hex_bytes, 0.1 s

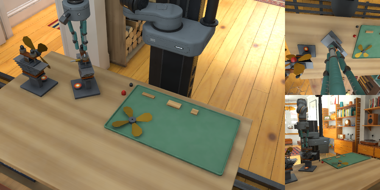R -239 686 1064, 1 100 0, 95 -1 32, 26. Base. Camera 899, 2 67 74, 100 -3 0

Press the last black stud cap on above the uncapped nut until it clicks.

800800800800800800CCD800800800
